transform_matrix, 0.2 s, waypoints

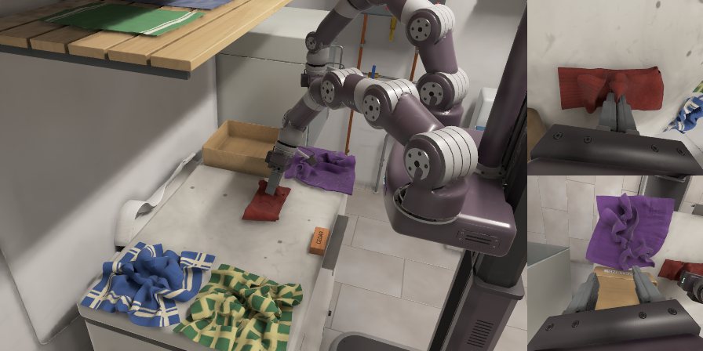R 434 -369 209, 0 1 -100, -34 94 1, 60. L 479 -87 42, 18 37 -91, 0 93 37, 7. Base. Camera 142 968 812, 27 -79 -54, -94 -34 2
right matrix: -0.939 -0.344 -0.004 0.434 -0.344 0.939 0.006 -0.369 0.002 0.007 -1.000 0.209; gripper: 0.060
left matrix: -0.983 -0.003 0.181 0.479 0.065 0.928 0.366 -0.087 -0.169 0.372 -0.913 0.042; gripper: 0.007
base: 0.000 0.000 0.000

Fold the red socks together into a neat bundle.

left matrix: -0.984 -0.002 0.180 0.480 0.065 0.928 0.367 -0.088 -0.168 0.373 -0.913 0.045; gripper: 0.035
